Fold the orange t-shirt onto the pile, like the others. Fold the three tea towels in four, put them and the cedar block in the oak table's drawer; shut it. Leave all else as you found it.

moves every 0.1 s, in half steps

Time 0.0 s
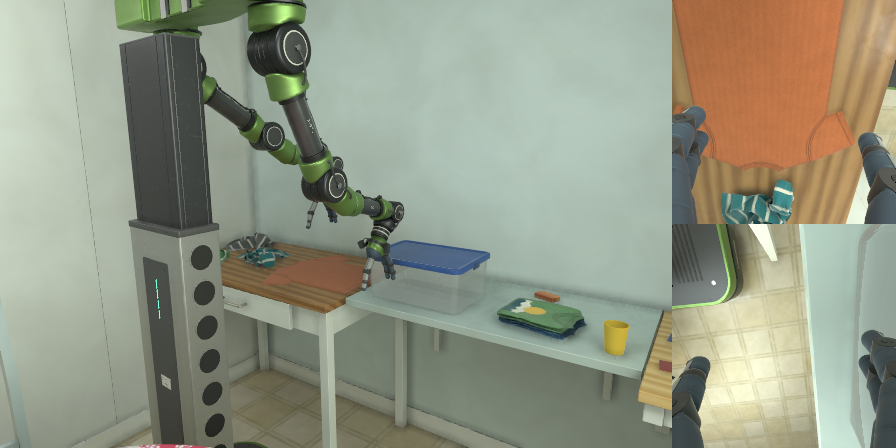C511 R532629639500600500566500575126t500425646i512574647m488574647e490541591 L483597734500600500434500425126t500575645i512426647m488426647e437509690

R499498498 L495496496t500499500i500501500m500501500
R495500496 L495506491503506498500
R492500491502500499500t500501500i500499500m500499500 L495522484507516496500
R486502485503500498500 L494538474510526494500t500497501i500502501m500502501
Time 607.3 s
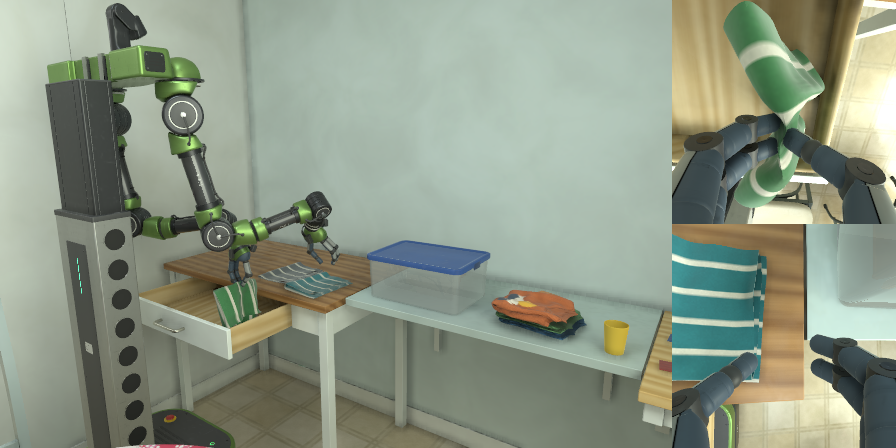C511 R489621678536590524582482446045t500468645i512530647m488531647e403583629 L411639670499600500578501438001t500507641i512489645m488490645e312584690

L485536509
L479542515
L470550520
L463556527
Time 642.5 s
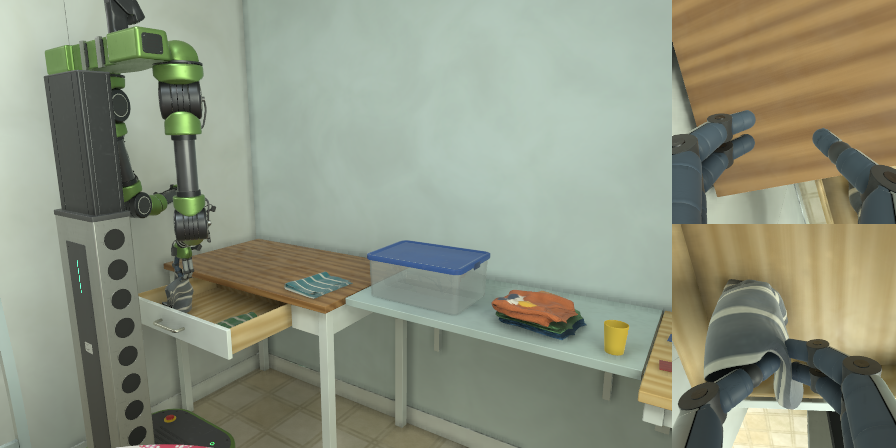C511 R345647716489599508578513439003t500488643i512507643m488509644e386573619 L348622796515594531550520416050t500534646i512467647m488467647e304571711

R564568462508502509500
R563568465508502509500
R559564467510500508500
R541546475506500506500
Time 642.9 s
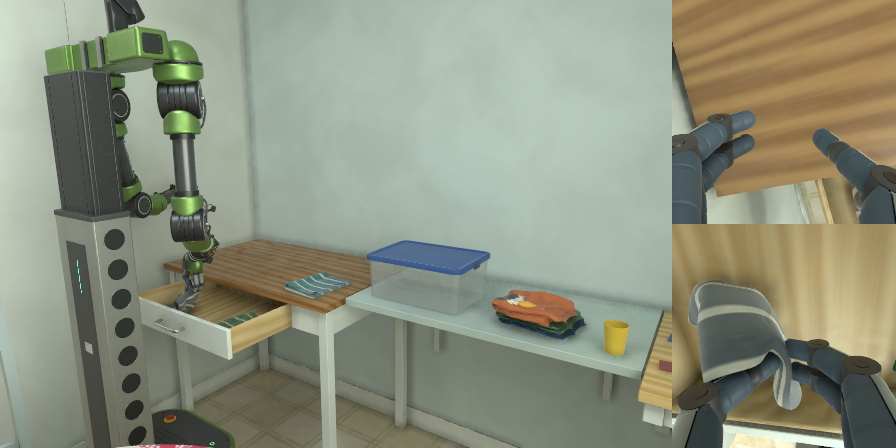C511 R355658710484598512577520439003t500488643i512507643m488509644e386573613 L348622796515594531550520416050t500534646i512467647m488467647e304571711

hold
R507506496
hold
hold
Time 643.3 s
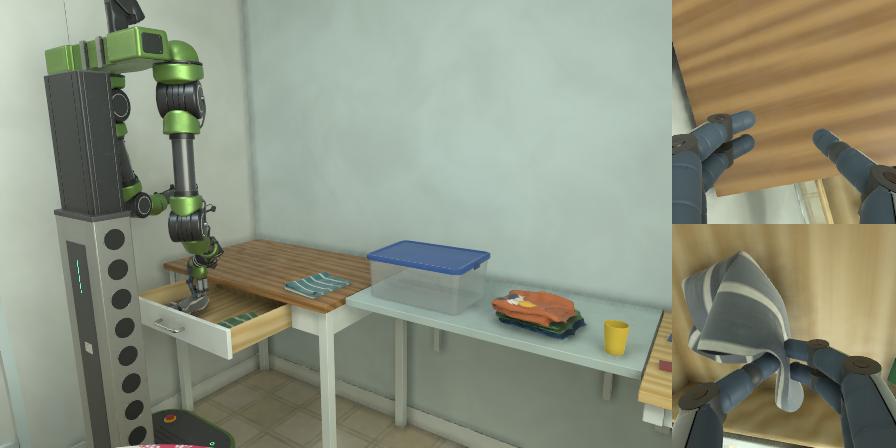C511 R358662708483598514577522440003t500488643i512507643m488509644e385573613 L348622796515594531550520416050t500534646i512467647m488467647e304571711

hold
hold
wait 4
R519514489506500506500
R536528478510500513500
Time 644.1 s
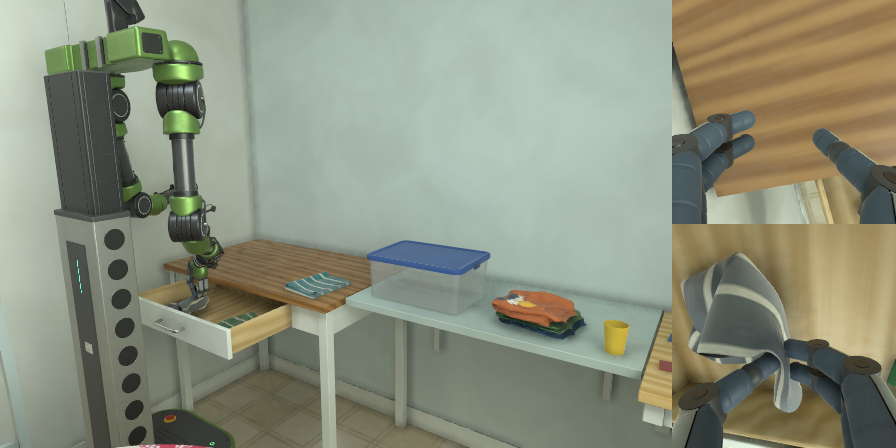C511 R359663708481597515576524440003t500488643i512507643m488509644e385573613 L348622796515594531550520416050t500534646i512467647m488467647e304571711

R551542469514500520500
R556544469518500522500
R556542469519500524500
R554538473521500523500
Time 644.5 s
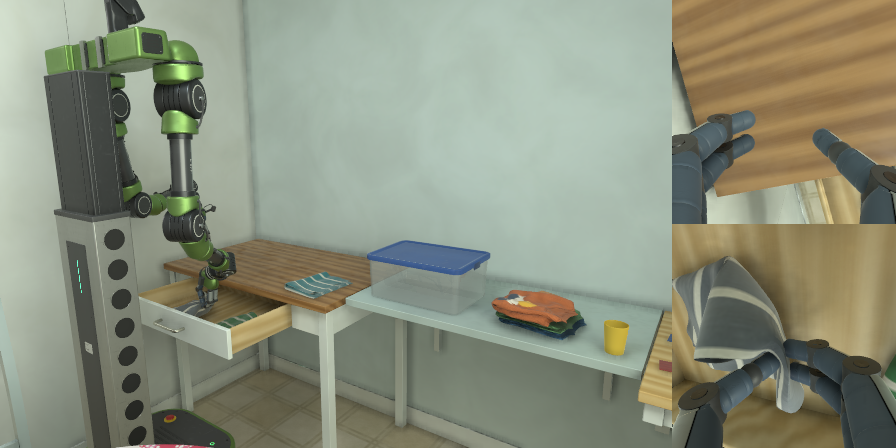C511 R368670703469592523573539443003t500488643i512507643m488509644e383573612 L348622796515594531550520416050t500534646i512467647m488467647e304571711

R548534476518500522500
R543528479517500520500
R528518485
hold
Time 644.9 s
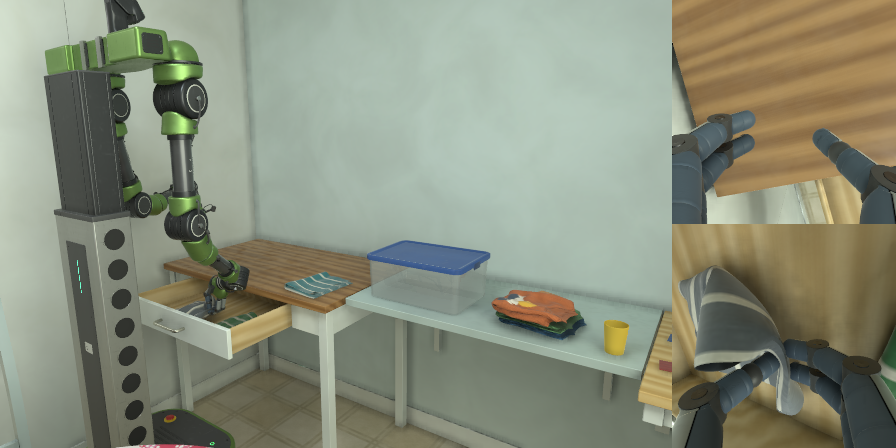C511 R374674700460586531568551447003t500488643i512507643m488509644e382573618 L348622796515594531550520416050t500534646i512467647m488467647e304571711

R504502495503500501500
hold
hold
hold
hold
